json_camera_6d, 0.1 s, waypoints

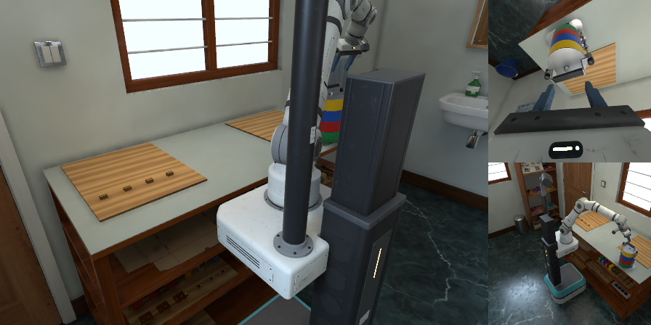R 402 -399 1279, -15 63 76, -93 16 -32, 60. Base. Camera 541, -1 -90 -43
{"arm": {"position": [0.402, -0.399, 1.279], "rotation": [0.323, 0.762, -0.561, -0.934, 0.162, -0.319], "gripper": 0.060}, "base": [0.000, 0.000, 0.000]}

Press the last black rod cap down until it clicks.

{"arm": {"position": [0.398, -0.392, 1.273], "rotation": [0.381, 0.760, -0.526, -0.904, 0.188, -0.384], "gripper": 0.060}, "base": [0.000, 0.000, 0.000]}
